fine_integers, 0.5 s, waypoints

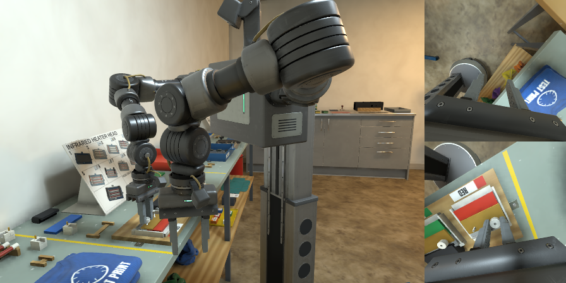R 447 -2 62, 0 0 -100, 81 59 0, 21. L 443 357 146, 0 0 -100, 94 -34 0, 48. Base. Camera 641 867 461, -44 -88 -18, -89 45 -2
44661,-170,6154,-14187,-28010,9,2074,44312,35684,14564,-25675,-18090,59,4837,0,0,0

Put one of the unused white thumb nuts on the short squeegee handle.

44663,-149,5816,-14920,-27632,6,1174,44308,35665,14574,-25673,-18088,55,4837,2,-1,2
